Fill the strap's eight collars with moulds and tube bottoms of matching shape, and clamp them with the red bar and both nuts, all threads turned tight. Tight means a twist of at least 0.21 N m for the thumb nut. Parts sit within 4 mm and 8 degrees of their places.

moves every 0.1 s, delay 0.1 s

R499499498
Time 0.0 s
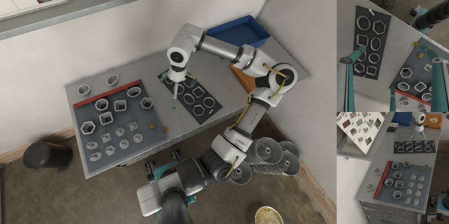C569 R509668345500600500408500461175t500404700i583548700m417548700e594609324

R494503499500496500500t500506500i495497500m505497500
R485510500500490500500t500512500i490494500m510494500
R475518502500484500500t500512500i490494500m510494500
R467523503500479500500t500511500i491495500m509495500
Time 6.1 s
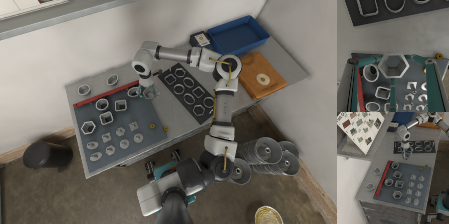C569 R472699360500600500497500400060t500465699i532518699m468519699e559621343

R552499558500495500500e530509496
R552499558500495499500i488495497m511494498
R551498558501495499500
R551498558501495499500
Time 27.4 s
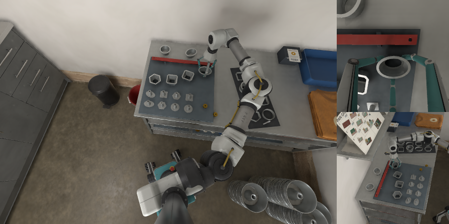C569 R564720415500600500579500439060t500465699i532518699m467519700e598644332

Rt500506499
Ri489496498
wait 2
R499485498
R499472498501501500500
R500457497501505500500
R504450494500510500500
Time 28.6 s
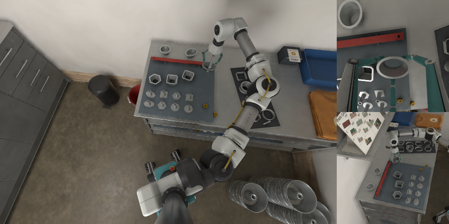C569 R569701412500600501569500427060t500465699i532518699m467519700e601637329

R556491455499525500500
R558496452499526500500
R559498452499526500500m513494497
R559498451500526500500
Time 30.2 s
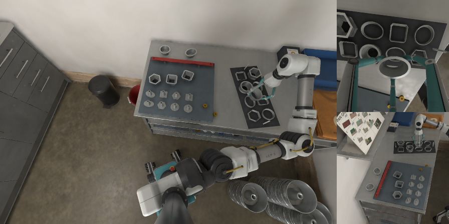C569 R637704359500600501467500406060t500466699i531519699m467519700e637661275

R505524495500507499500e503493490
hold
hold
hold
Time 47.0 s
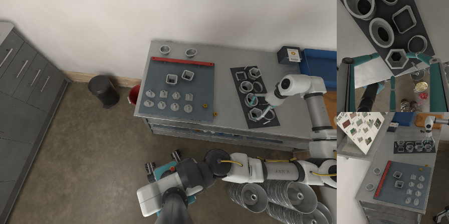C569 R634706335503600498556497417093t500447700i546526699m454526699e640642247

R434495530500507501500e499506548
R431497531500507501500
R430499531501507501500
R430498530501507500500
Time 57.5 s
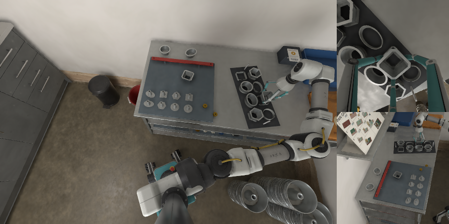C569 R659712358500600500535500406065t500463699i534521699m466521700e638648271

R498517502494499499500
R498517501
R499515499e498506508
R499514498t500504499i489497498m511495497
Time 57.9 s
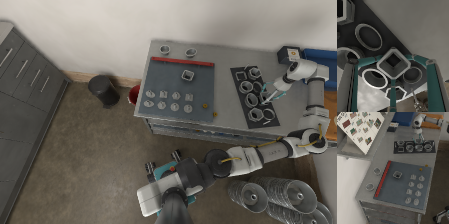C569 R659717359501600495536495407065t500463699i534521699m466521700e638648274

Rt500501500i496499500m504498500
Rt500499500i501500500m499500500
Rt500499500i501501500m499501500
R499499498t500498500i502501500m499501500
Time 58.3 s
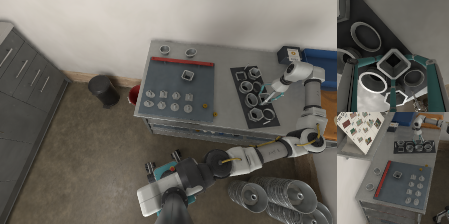C569 R659720359501600494536494407067t500463699i534521700m464522700e637649275

Rt500497500i502501500m499501500
Rt500492500i505502500m496502500
Rt500485500i509505500m491504500
Rt500486500i510505500m490505500
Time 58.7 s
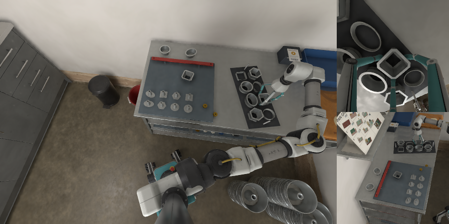C569 R659721359501600494536494407073t500458699i537523700m462523700e638649275

Rt500492500m494503500
Rt500498500i503501500
hold
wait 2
R499487499
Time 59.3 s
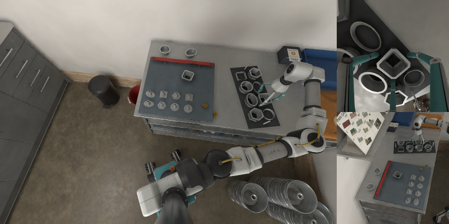C569 R659721359501600494536494407096t500445699i547527700m454527700e638649275

R499474500500501500500
R497461503501506500500
R495455508502511500500t500503500i498498500m502498500
R491458520503516500500t500504500i496497500m504497500
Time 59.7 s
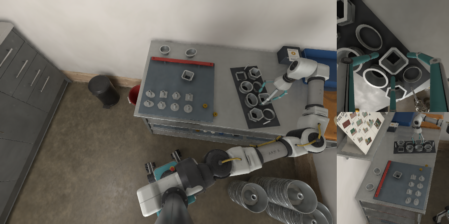C569 R659713360501600495534495406096t500445699i547527700m454527700e637649275

R486465531503520500500t500509500i490494499m510494499
R482477542503522500500t500502500i498499500m502499500
R480487547503522500500t500498500i502501500m497502500
R481494543502518499500
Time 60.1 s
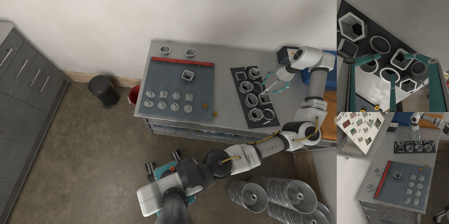C569 R655703370499600498514498401082t500451699i541523699m459523699e635648283

R484497536502513499500
R489498523i501501500
hold
hold
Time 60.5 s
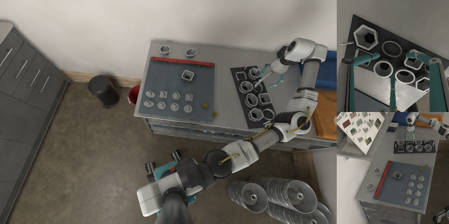C569 R650703381500600499500499400090t500448699i544525699m455526699e631649294

hold
hold
B500499501
B503498508
B508498521
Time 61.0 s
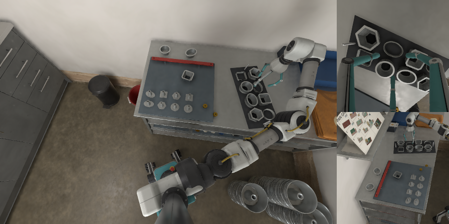C569 R650703381500600500499500400090t500448699i544526699m455526699e630649295

B514497536
B519496550
B523495562
B526495570
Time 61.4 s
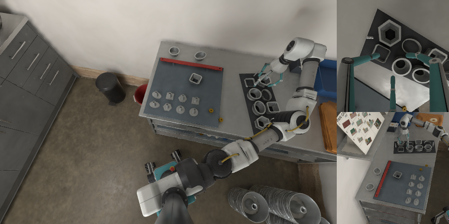C569 R650703382500600500499500400090t500448699i544526699m455526699e630649296

B528494575
B529494576
B528494573
B526495567
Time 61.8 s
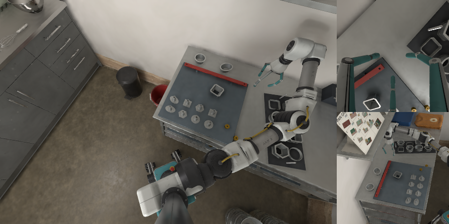C569 R650703381500600500499500400090t500448699i544526699m455526699e630649295

B522496559
B517497547
B511498532
B506498516
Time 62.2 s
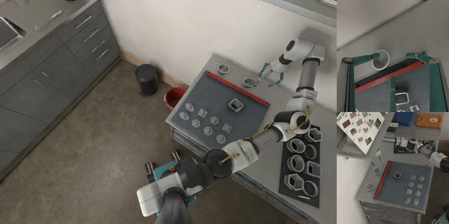C569 R650703381500600499499499400090t500448699i544526699m455526699e630649294

hold
hold
hold
hold
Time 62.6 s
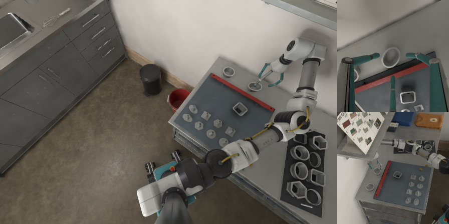C569 R650703381500600500499500400090t500448699i544526699m455526699e630649295

R497508499
R496518499
R495528499
R495532500
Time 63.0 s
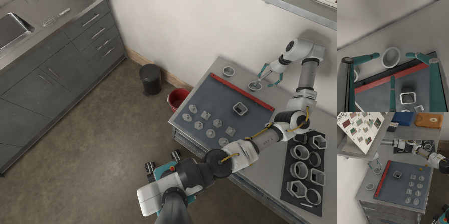C569 R650705381500600500499500400090t500448699i544526699m455526699e630649295

R496532500
R497531499501499500500
R498528499
R498524498
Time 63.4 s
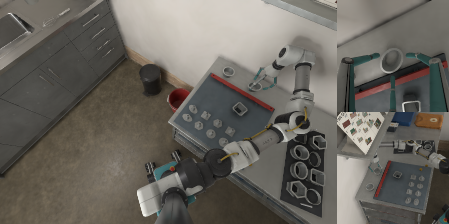C569 R649715382500600500499500400090t500448699i544526699m455526699e631650293

R498515498
hold
hold
Rt500503500i498498500m502499500
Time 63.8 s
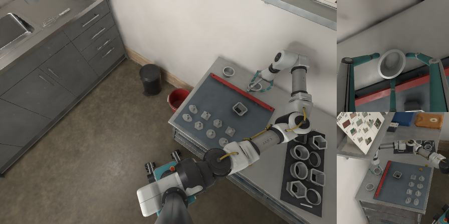C569 R648721382500600500500500400090t500448699i544526699m455526699e631650292

Rt500509500i493496500m507496500
Rt500512500i490494500m510494500
Rt500512500i490494500m510494500
Rt500512500i490494500m510494500
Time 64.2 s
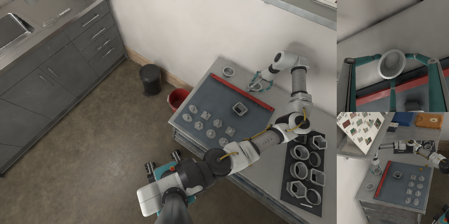C569 R648722382500600500500500400075t500457699i538522699m461522699e631650292

Rt500511500i490495500m510494500
Rt500501500i495498499m505497499
R499499499t500504498i490494497m510494497
Rt500507498i487492497m513492497
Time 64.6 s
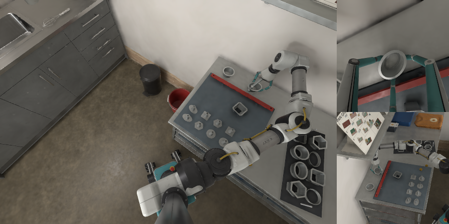C569 R648722382500600500500500400062t500464700i533519700m467520700e631650292

Ri488494497m512494497
hold
hold
Ri489494498
hold
R498498498
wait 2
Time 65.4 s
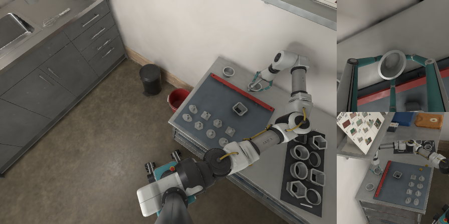C569 R648722382500600500500500400061t500464699i532518699m467519699e631650292

hold
R499486498
R499473498500501500500
R499459498500505500500
R500451497500510500500
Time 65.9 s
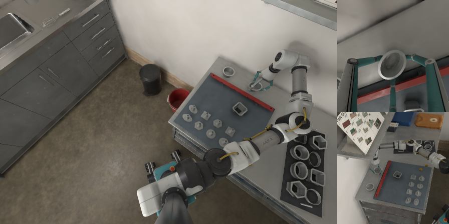C569 R648719382500600500500500400061t500464699i532518699m467519699e631650292

R503449491500515500500
R507452483500518500500
R515461468500521500500
R522472455500523500500
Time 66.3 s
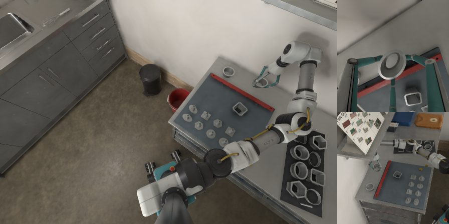C569 R649705380500600500487500401061t500464699i532518699m467519699e631649292

R528483445500524500500e516497459
R530491441500525500500e515500452
R530496439500525501500
R530498439499525501500
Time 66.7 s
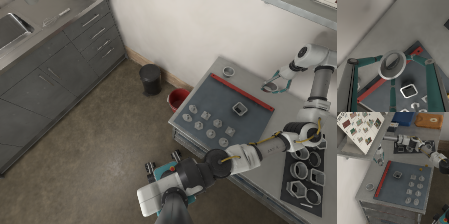C569 R657698366500600501463501407061t500464699i532518699m467519699e636647280

R531499438499525501500e508491449
R531498438499525500500e506488451
R531498438500525500500e504483450
R531498438500525500500e502485454
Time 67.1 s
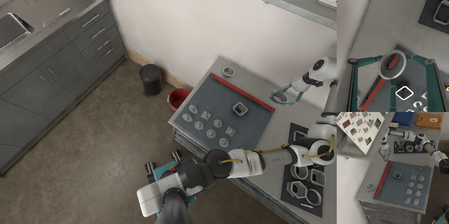C569 R667698347500600500439500421061t500464699i532518699m467519699e639645263

R531498438500525500500
R531498438500525500500
R531498439500525500500
R531498438500525500500e497500465
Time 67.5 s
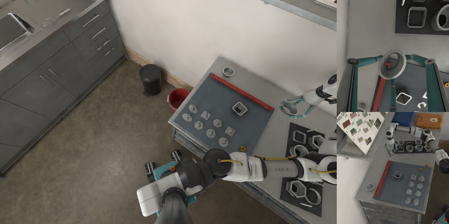C569 R677698329500600500420500440061t500464699i532518699m467519699e639641248

R531498439500525500500i488495498m511493498e496502468
R531499439500525500500e495503470
R531499439499525500500e495502474
R531499439499525500500
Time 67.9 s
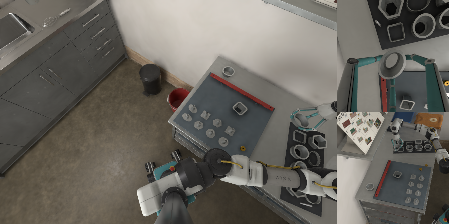C569 R687698310500600500407500463061t500464699i532519699m467519699e638641235

R530498439499525500500
R530499439500525500500
R530499439500525499500
R531499439500525499500e496502487
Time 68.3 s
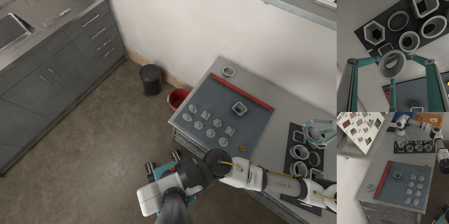C569 R697698292500600500401500489061t500464699i532519699m467519699e636641226

R531502440500525499500
R529507442499525500500
R524519451499524500500
R518529462499522500500
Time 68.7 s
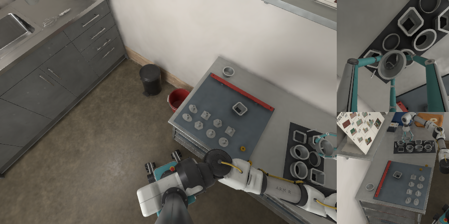C568 R707699273500600500401500516061t500464699i532519699m467519699e634641221

R511535477500517499500
R505534488500512499500i489493498m513494498
R501524496
R499512499
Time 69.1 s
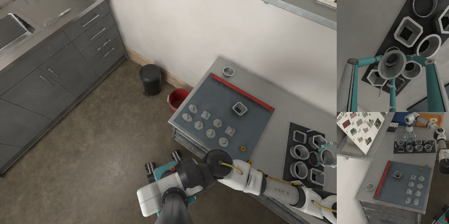C568 R712709264500600500407500536061t500464699i532519699m467519699e633645218

hold
hold
hold
hold
Ri488495498m511493498
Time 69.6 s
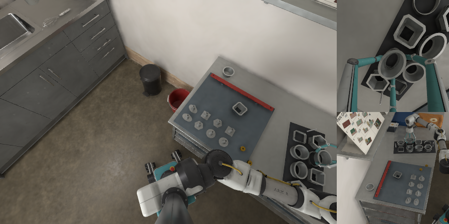C568 R712712263500600500408500539061t500464699i532518699m468519699e633647218

R498498501
R497498502
hold
R498498502
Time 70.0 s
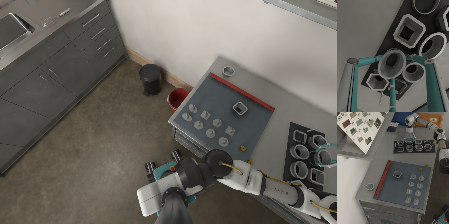C568 R712712263500600500408500538061t500464699i532519699m467519699e633647218

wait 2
R498499501
hold
R498501501500501501500
R499508500501501503500
R499514500502501505500
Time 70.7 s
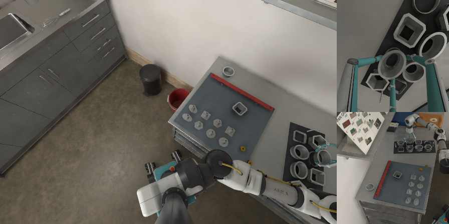C568 R712712264500600500408500539061t500464699i532519699m467519699e633647218

R499517500m513494497
R499516500
R498514500
R498512500t500504500i493496499m507496499
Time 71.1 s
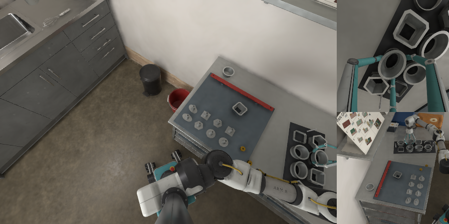C568 R712717264496600502408495539061t500464699i532519699m467519699e634649220

R498508500t500501500i499499500m501499500
Rt500499500i500501500m499500500
Rt500498500i501501500m499501500
Rt500497500i501501500m498501500
